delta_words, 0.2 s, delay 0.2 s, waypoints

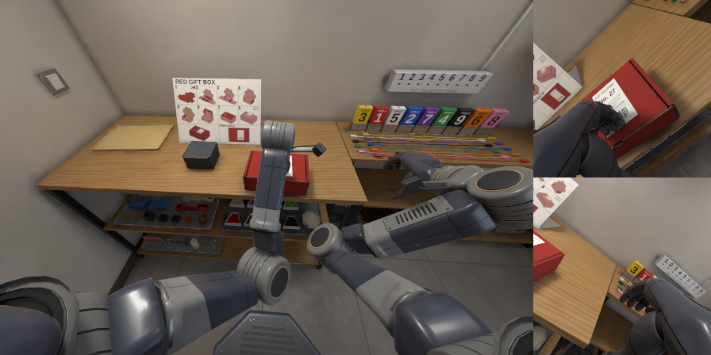R 346 359 334, 2 94 34, 6 -34 94, 75, tips 15 1 124, 21 91 126, 4 92 125, -12 93 121, -27 90 109. L 50 445 420, -2 99 -15, -12 -15 -98, 69, tips 15 -5 124, 21 -88 125, 4 -89 125, -13 -90 122, -27 -92 108. Base. Head 4 46. Camera 1363, 0 72 69, 100 0 0

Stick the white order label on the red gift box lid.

R away 1 tipnear 1 tipleft 1 close 1t500500500m499500500r500500500l499503498 L right 4 down 2 away 35 tipaway 0 open 3t500500500i499496500m500499500r500500500l500500500 B501500500 E500500
